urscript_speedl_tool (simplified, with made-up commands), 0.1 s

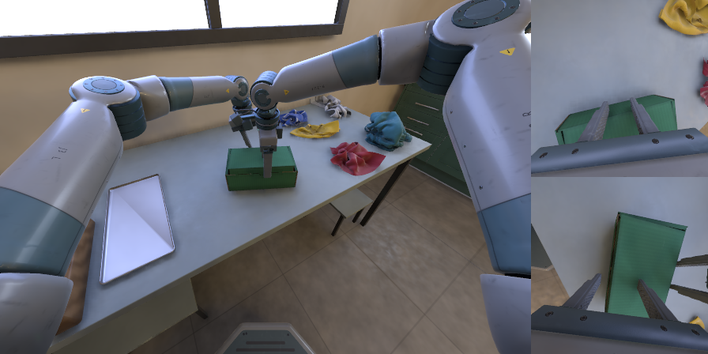R 3 399 490, -1 99 13, -8 -13 99, 85. L -32 432 644, 25 96 11, 96 -26 5, 50. Base. Head 0 43. Camera 506, 0 69 73, 100 0 0

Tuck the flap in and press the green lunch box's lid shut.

right: speedl(in_tool([0.000, -0.021, 0.039, -0.04, -0.05, 0.04]), a=5)
right: rq_move(75)
left: speedl(in_tool([-0.003, 0.001, -0.003, 0.00, 0.00, 0.00]), a=5)
left: rq_move(156)
set_base([0.000, 0.000, 0.00])
set_head([0.00, 0.00])
